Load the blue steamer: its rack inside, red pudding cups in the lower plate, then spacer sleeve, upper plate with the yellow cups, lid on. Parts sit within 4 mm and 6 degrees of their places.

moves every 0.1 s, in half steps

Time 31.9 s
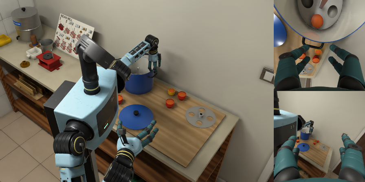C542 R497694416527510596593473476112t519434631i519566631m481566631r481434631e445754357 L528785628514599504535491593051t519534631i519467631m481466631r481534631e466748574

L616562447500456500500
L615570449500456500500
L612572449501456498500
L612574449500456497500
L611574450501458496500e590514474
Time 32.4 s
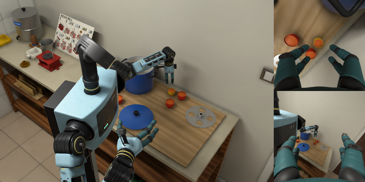C542 R497694416527510596593473476112t519434631i519566631m481566631r481434631e445754357 L555802617511599508501491600051t519534631i519466631m481466631r481534631e482751572

L612574449501458496500e595504474
L607570449502460497500e595494474
L588558457502466497500e582484481
L565542470502474497500e564484484
L535522485e539488490
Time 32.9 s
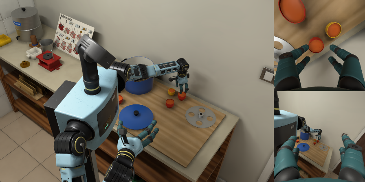C542 R497694416527510596593473476112t519434631i519566631m481566631r481434631e445754357 L574815608509599512476490597051t519534631i519466631m481466631r481534631e500749568

L513510493500492497500e519494495
L501500498
hold
hold
hold
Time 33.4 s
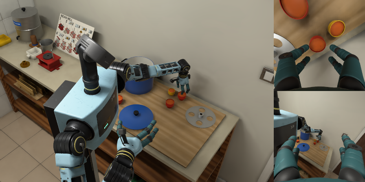C542 R497694416527510596593473476112t519434631i519566631m481566631r481434631e444754357 L575815608510599512474491596051t519534631i519466631m481466631r481534631e502748567

L498512496500502500500t500504500i500496500m500496500r500504500
L498528496
L497544495
L498552496
L498550496
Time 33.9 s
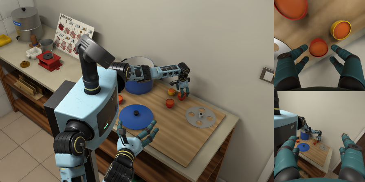C542 R497694416527510596593473476112t519434631i519566631m481566631r481434631e445754357 L575823607510599512474491596059t519537631i519463631m481463631r481537631e504749565

L498544499
L498526499501502498500
hold
hold
hold
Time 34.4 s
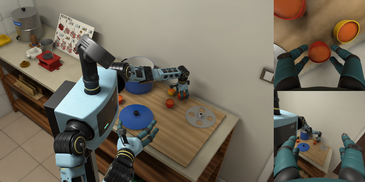C542 R497694416527510596593473476112t519434631i519566631m481566631r481434631e445754357 L575828607510599512475490596059t519538631i519462631m481463631r481537631e507749563

hold
hold
Lt500495500i500505500m500505500r500495500
hold
Lt500495500i500505500m500505500r500495500
Lt500495500i500505500m500505500r500495500
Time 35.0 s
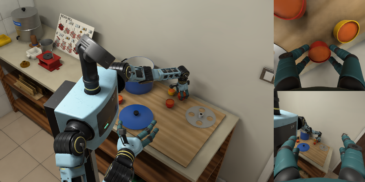C542 R497694416527510596593473476112t519434631i519566631m481566631r481434631e445754357 L576828607510599512475490596050t519533631i519466631m481467631r481533631e507749563

Lt500495500i500505500m500505500r500495500
Lt500495500i500505500m500505500r500495500
Lt500501500i500500501m500505500r500495500
Lt500498499i500504499m500503499r500496499
Lt500494499i500509498m500508498r500492498
Lt500490498i500514497m500513497r500487497
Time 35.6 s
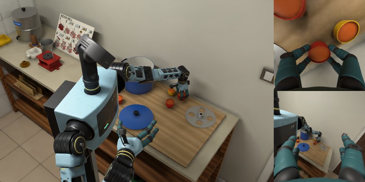C542 R497694416527510596593473476112t519434631i519566631m481566631r481434631e445754357 L575828607510599512475490596044t519529631i519470631m481471631r481529631e507749563

L497488498i500514497m500513497r500487497
L496468499
L490440503500492500500
L481414508500482500500
L468398515499472502500
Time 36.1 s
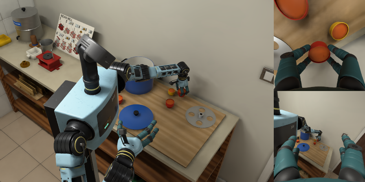C542 R497694416527510596593473476112t519434631i519566631m481566631r481434631e445754357 L574818608510599513470490595042t519528630i519470631m481472631r481528631e502749566

L458392520497462500500
L453392524497456500500
L450394524499452502500
L449394526499450502500
L448394527499450502500
